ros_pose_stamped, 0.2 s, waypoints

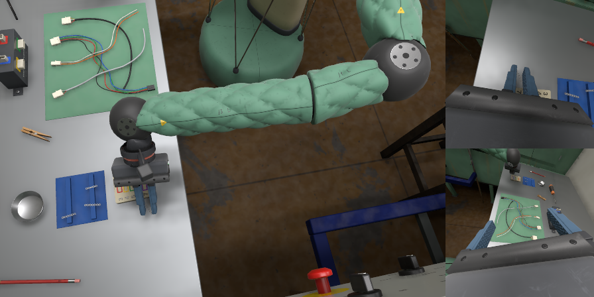R 623 -66 240, 56 69 -46, 82 -39 41, 110. L 938 457 21, 43 56 -71, 79 -61 0, 14. Camera 947 647 779, -28 -22 -94, -71 70 5
right_pose: {position: {x: 0.6226, y: -0.0661, z: 0.2399}, orientation: {x: -0.660, y: -0.543, z: -0.508, w: 0.104}}
right_gripper: {position: 0.1100}
left_pose: {position: {x: 0.9380, y: 0.4571, z: 0.0209}, orientation: {x: -0.830, y: -0.409, z: -0.340, w: 0.168}}
left_gripper: {position: 0.0136}

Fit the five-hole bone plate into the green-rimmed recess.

right_pose: {position: {x: 0.6228, y: -0.0659, z: 0.2400}, orientation: {x: -0.660, y: -0.543, z: -0.508, w: 0.104}}
left_pose: {position: {x: 0.9373, y: 0.4567, z: 0.0168}, orientation: {x: -0.830, y: -0.409, z: -0.340, w: 0.168}}
